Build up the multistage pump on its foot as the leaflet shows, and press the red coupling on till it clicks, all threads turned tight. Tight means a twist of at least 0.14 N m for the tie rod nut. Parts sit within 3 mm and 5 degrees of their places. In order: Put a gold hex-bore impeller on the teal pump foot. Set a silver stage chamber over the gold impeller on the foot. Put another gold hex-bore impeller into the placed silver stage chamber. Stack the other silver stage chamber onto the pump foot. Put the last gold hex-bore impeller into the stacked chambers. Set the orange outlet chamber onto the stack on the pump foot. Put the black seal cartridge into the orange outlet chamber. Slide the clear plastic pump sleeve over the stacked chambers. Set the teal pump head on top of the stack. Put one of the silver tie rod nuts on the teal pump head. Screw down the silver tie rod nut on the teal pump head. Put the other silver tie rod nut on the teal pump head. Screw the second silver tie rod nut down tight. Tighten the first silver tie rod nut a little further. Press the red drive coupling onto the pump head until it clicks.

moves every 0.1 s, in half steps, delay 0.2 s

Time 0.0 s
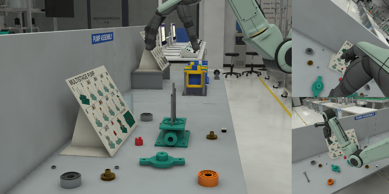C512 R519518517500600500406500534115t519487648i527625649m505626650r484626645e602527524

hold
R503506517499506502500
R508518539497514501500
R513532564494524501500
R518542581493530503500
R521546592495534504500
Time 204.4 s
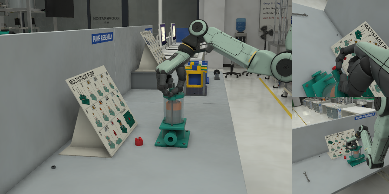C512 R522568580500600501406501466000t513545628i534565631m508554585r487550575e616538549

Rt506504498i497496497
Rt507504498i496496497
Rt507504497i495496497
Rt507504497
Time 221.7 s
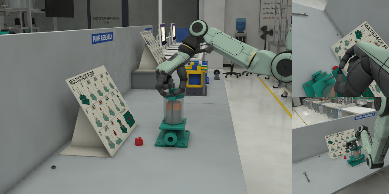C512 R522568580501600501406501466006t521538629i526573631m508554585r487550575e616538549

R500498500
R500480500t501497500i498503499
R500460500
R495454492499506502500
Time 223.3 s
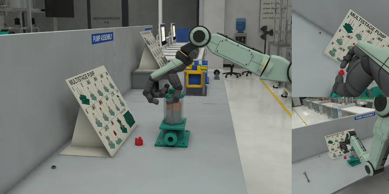C512 R513572557498600491403501526011t522535629i523578630m508553590r487548579e624541537

R482536450495536504500
R482536450495536504500
R482536450495536504500
R482536450494538506500
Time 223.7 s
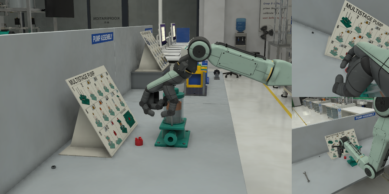C512 R509580546493599488414500551011t522535629i523578630m508553590r487548579e625541534

R481536452494538506500
R481536449497536505500
R482536450497536505500
R482534450497536505500
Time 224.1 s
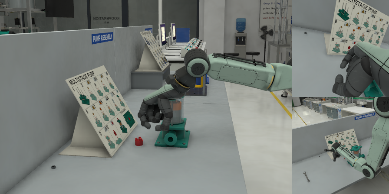C512 R504589533485598487435500576011t522535629i523578630m508553590r487548579e620540530

R482536450497536505500
R481534449497536505500
R481534452497536505500
R484528459498530506500
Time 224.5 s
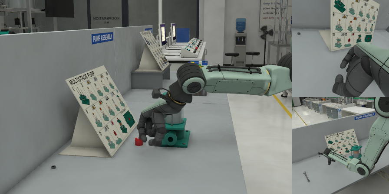C512 R500596524479597490455499589011t522535629i523578630m508553590r487548579e613538525

R490522467499522504500
R495512482499512502500
hold
hold
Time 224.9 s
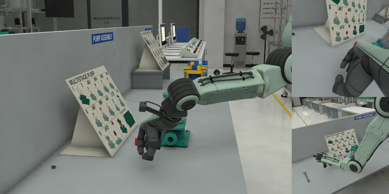C512 R496603515473596495477499597011t522535629i523578630m508553590r487548579e602534518

hold
hold
B502500500
B509500500
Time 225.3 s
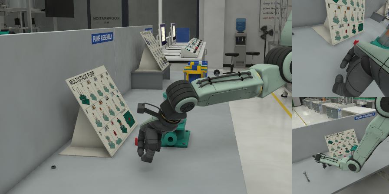C512 R496603514473596495478499598011t522535629i523578630m508553590r487548579e601533518

B519500500
B530500500
B539500500
B546500500
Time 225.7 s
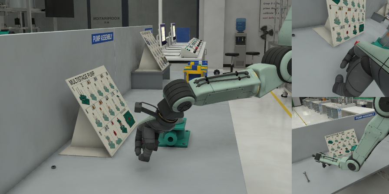C512 R491602515472596495478499598011t522535629i523578630m508553590r487548579e594533519

B552500500
B556500501
B558500501
B557500501
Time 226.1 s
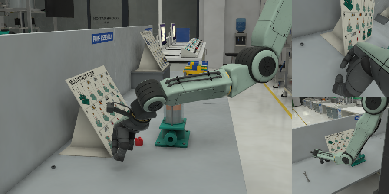C512 R470603519473596495478499598011t522535629i523578630m508553590r487548579e572533523

B554500500
R501498498500502500500 B550500500
B543500500
B535500500
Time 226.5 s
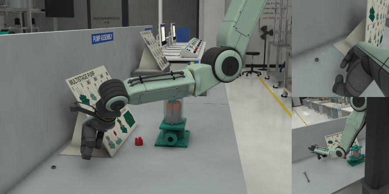C512 R445603523473596494478499598011t522535629i523578630m508553590r487548579e548533527

R504498501 B526500500
B516500500
hold
hold
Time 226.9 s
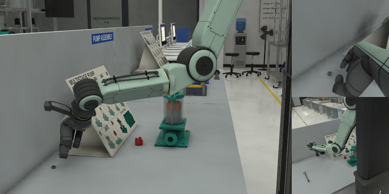C512 R432603525473596495479500598011t522535629i523578630m508553590r487548579e537533529

R507490500 B500500500
R507490500
R502508501
R499526502
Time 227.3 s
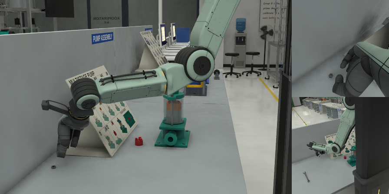C512 R431602525473596495479499598011t522535629i523578630m508553590r487548579e536533529

R500518500
R503504499499500502500
hold
hold
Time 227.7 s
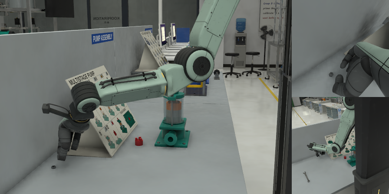C512 R431605525473596495479500598011t522535629i523578630m508553590r487548579e536533529

R493508500500492500500
R487516501501486498500
R484520502501482498500
R481520500500478500500
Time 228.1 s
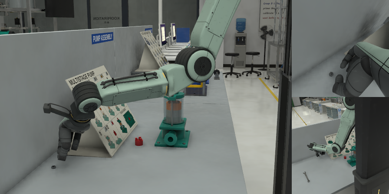C512 R431606525473596493475500597011t522535629i523578630m508553590r487548579e536533530

R486520500498480499500
R488520500500486500500
R493520500499490502500
R496516499499494502500
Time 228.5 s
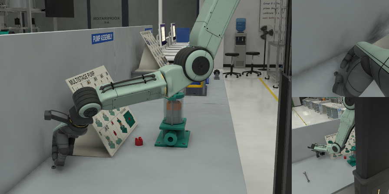C512 R428610525475596490462500593011t522535629i523578630m508553590r487548579e536533531

R498510499
hold
hold
hold
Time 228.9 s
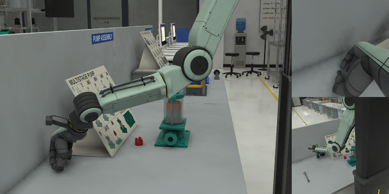C512 R426614525475596489458500591011t522535629i523578630m508553590r487548579e535533531

hold
R502502501
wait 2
Rt500503500i500497500
Rt500505500i501495500
hold
Ri501495500
Ri500495500
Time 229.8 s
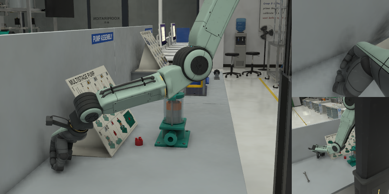C512 R427614525475596489458500591007t523537628i524575630m508553590r487548579e535533531

Ri500495500
Rt499502500i500495500
Rt500499500i500499500
Rt500501500i500499499m500500499r500500499
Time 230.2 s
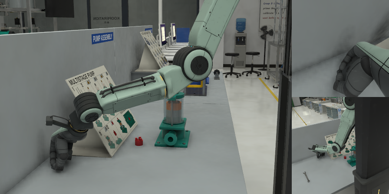C512 R427614525475596489458500591002t523540628i524569631m508553590r487548579e535533531

Rt500502499i500498498m500499496r500500497
Rr500500496
Rt500504499i500497499m500500496r500500496
Rm500500496r500500497
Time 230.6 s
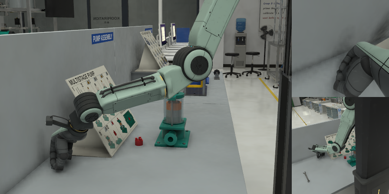C512 R427614525475596489458500591001t522540628i525568630m508552587r487548577e535533531

Rt500503499m500500496r500500497
Rm500500496r500501497
R500496500m500500497
R500486500t500502499i500498499m500501498r500502499
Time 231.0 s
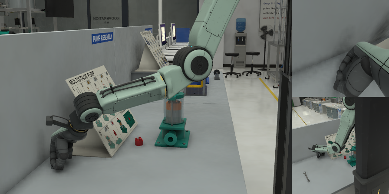C512 R427614525475596489458500591000t522541628i525568630m508552582r487549572e535533531

R498472499m500501500r500501500
R498458499m500500501r500500501
R506444502500498500500m500500502
R516430501500492500500
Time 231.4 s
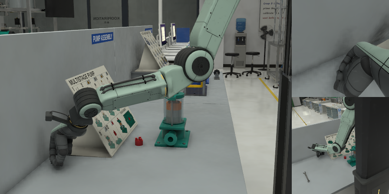C512 R426608525475596489458500591000t522541628i525567630m508553580r487550572e537534532

R528422501500486500500
R540424505500480500500t501502499m500500499
R547428505500478500500t501503499i501497499m500500498r500501499
R553426503501476498500m500500497r500501498
